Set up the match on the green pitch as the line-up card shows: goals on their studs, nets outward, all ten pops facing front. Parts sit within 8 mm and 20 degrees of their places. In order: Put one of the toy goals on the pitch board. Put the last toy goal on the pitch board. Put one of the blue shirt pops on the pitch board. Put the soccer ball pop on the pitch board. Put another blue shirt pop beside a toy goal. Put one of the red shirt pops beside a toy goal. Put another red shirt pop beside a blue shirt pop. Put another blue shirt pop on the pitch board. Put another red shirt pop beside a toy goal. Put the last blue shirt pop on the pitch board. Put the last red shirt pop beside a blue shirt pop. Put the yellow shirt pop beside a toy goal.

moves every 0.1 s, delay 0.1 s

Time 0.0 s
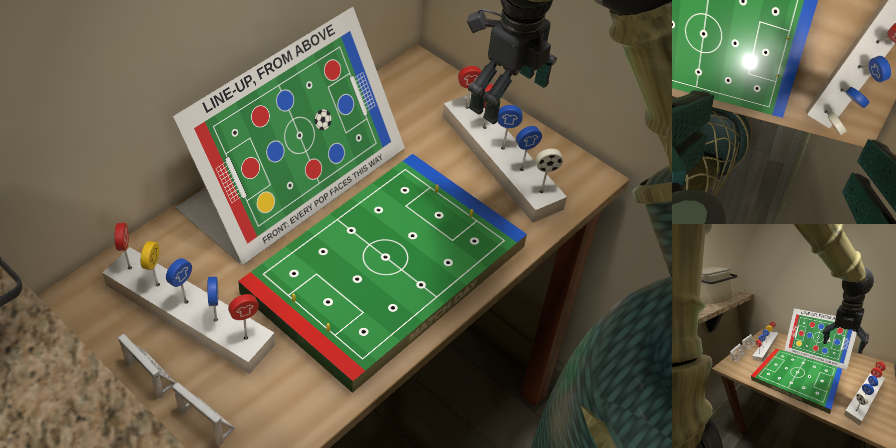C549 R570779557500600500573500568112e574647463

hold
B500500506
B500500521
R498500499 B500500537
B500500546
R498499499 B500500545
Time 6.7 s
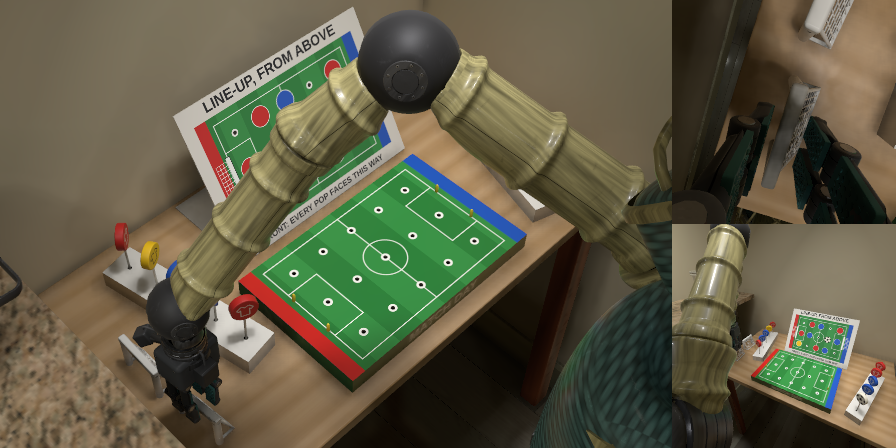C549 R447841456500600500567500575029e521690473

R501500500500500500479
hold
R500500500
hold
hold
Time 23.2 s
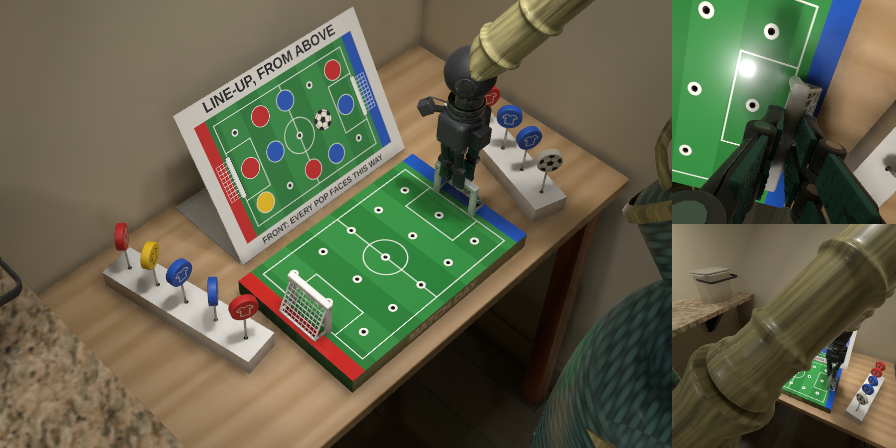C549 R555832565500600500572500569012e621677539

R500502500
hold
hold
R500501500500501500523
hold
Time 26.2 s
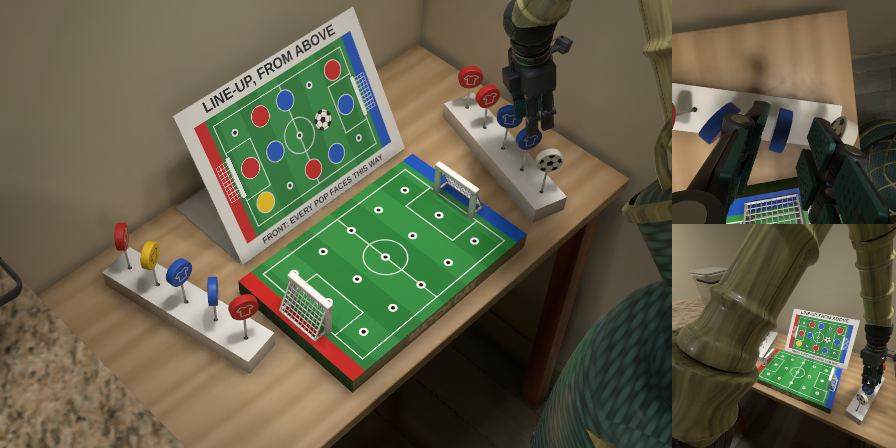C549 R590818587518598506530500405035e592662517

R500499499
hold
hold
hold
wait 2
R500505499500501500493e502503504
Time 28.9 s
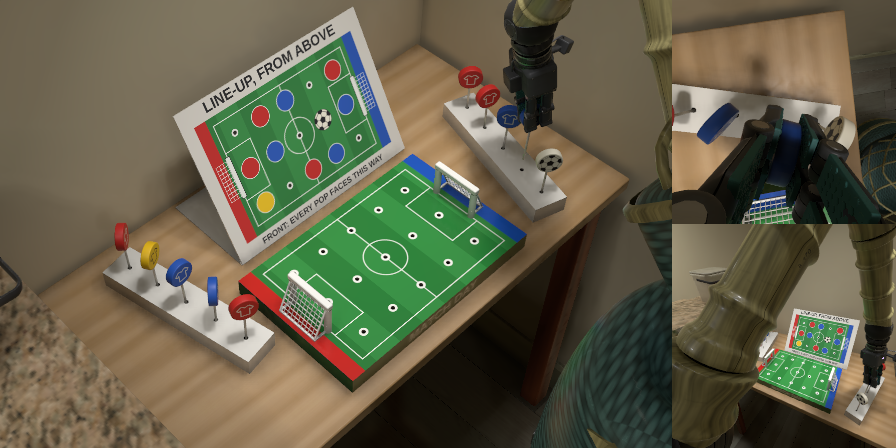C549 R589812585518598506534500406014e593657513

R478468469500492499500e497475462
R473480461500492499500e489481464
R470492457500492499500e484486467
R468499455500492499500e481490471
R469502455500492500500
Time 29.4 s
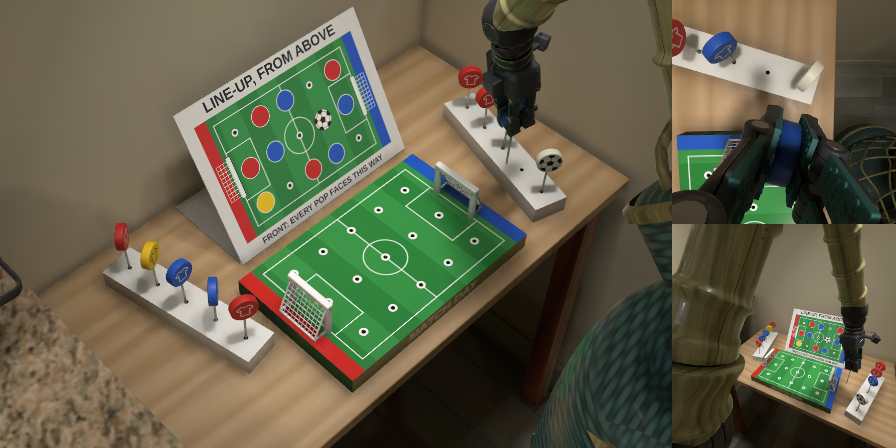C549 R574802564518598510548500412014e587647493

R469503456500492500500
R469504455499492500500
R469506456499492500500
R470513458500492500500e479502479
R472521460500492500500e475507486
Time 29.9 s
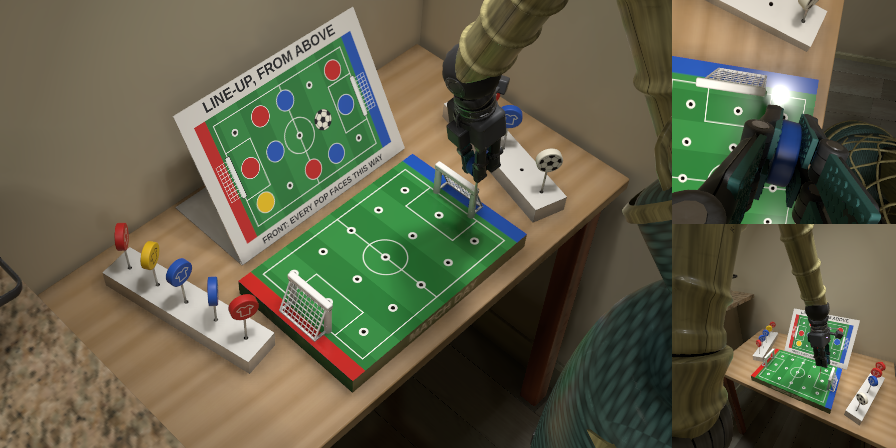C549 R557806540517597514561501421014e574646478

R479531470499492500500
R487537481499493500500
R493533491499495500500
R498523497
R500511499
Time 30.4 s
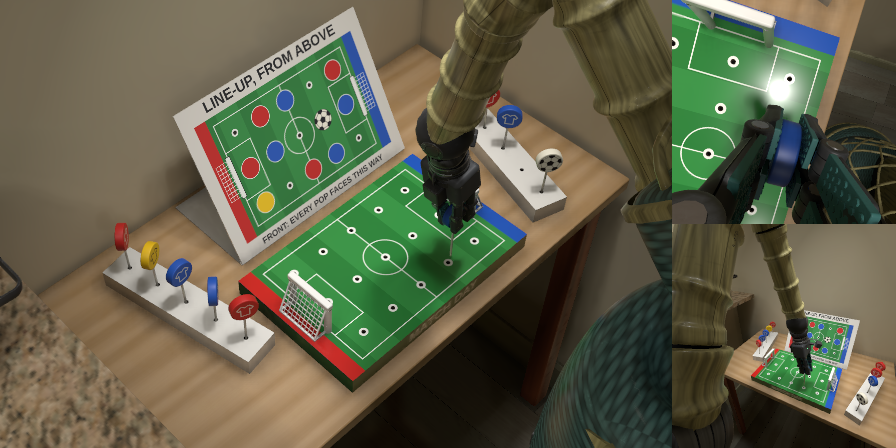C549 R550822531517597515569499428014e559655479

hold
hold
R499502500
R498505501
R499509501
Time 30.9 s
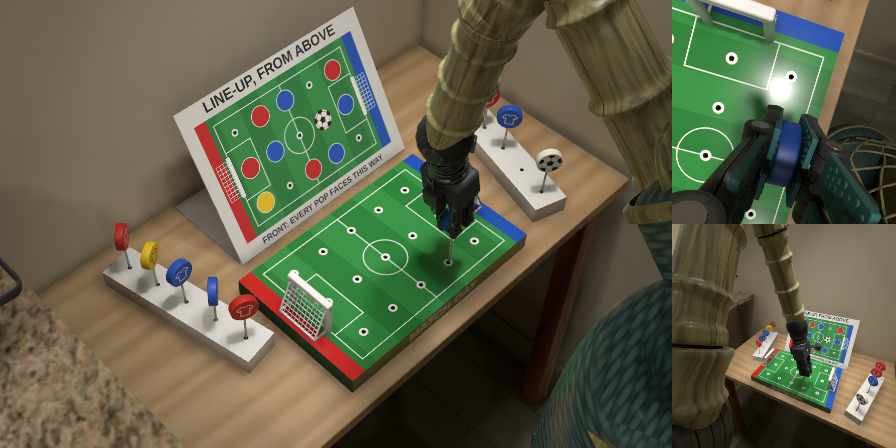C549 R550824531517597515569499428014e557656481

R500512500
R500515500
R500515500
R499510500
R500505500
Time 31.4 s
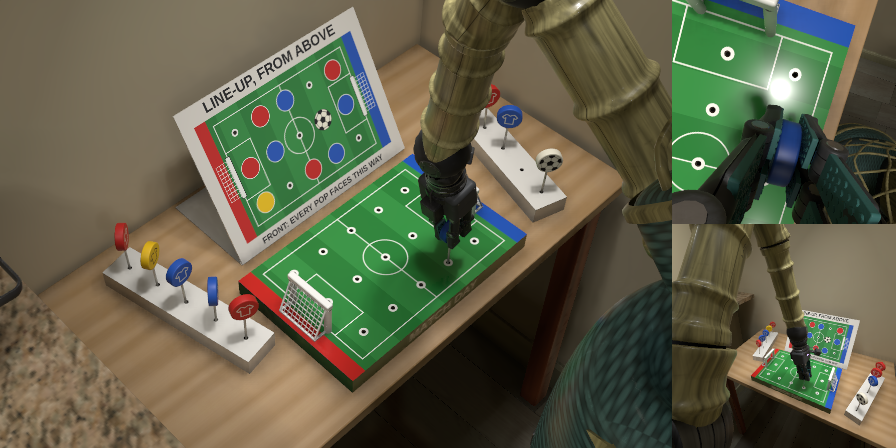C549 R550831532517597515569499428014e552662484

hold
hold
hold
R500500499500500500521
hold
hold
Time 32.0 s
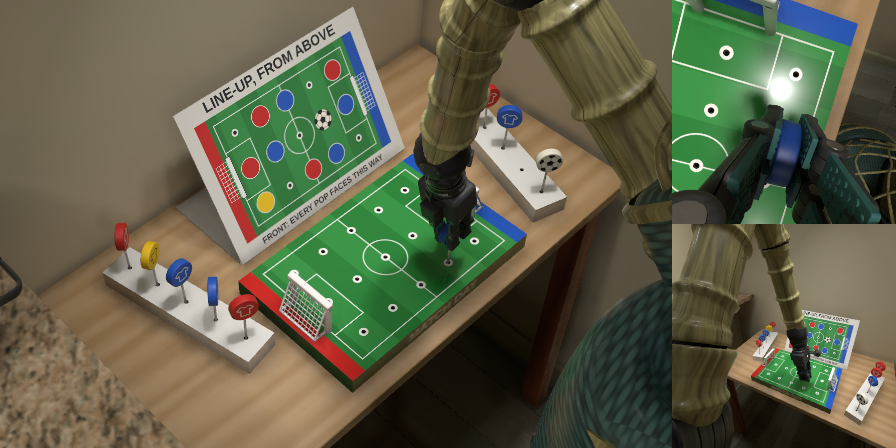C549 R550832531516597515569499428019e551662484

hold
hold
hold
R500494500
R500485500
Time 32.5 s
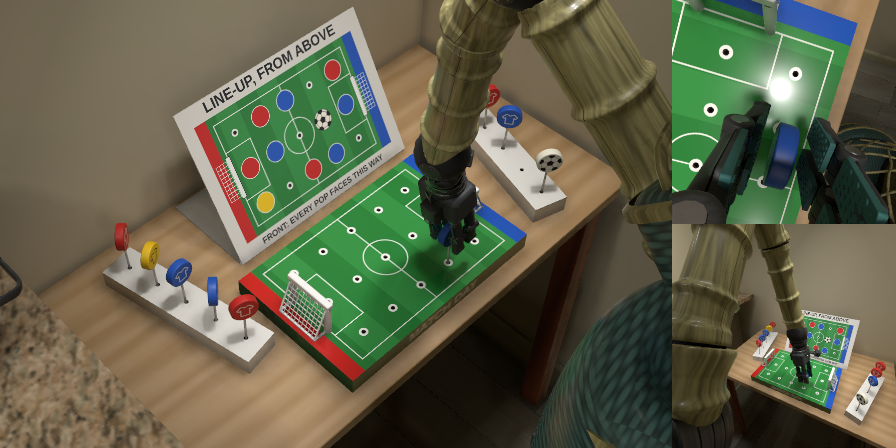C549 R550831531517597515569499428035e552661484

R502473502500502500500
R506464505500505501500e531474489
R516466513500509501500e535477498
R529478525500513500500e531487511
R536491533499515500500
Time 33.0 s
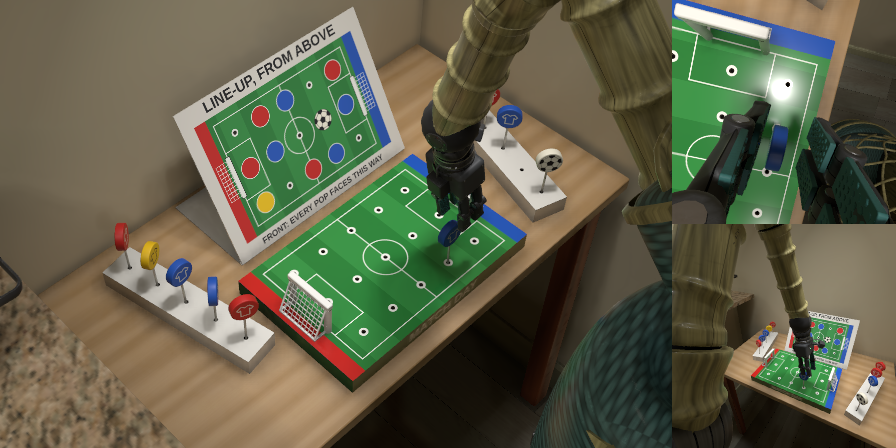C549 R555816536517598513561501421035e568651482

R538499535499516500500
R539502535500516500500
R540502534500516500500e518506529
R539502534500516500500e519507529
R540503535501516500500e519508527
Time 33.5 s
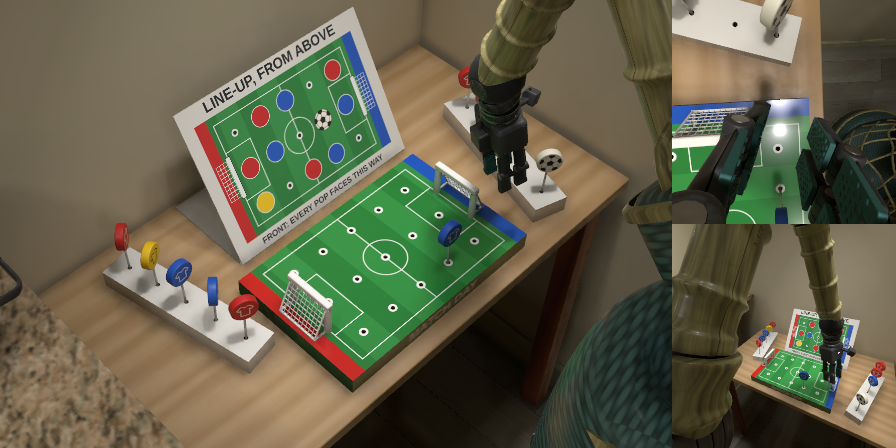C549 R577815555518598506535499406035e581653499

R538503533501516500500e518509525
R535503531501515500500e517509523
R529502525500512499500e513508519
R521501518500508499500
R512500511501505500500
